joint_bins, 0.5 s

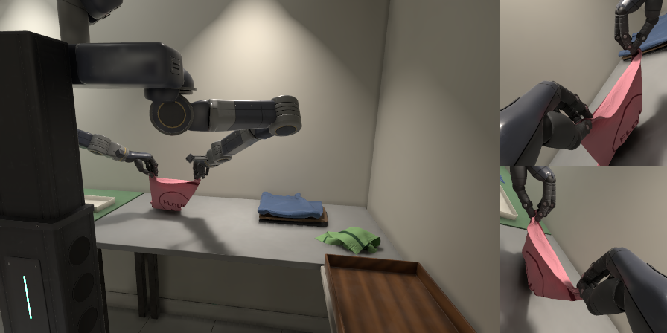R joints 66 88 -121 112 -8 -8 88, 481 -136 966, 32 28 -91, 69 59 42, 0, tips 15 54 118, 18 59 125, 4 57 124, -13 53 121, -28 55 109. L joints 54 83 -116 114 7 -24 76, 483 69 969, 32 -26 -91, -70 59 -41, 0, tips 17 -48 121, 22 -61 126, 4 -57 125, -12 -52 122, -28 -54 109. Torso joints 621. Base. Camera -603 -515 1259, 97 14 -21, 15 -99 2

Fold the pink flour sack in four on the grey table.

156 152 156 161 142 132 133 0 128 128 128 128 128 128 128 128 128 128 128 128 128 128 128 153 145 156 165 137 123 129 0 128 128 128 128 129 127 128 128 128 128 128 128 128 128 128 128 128 128 128
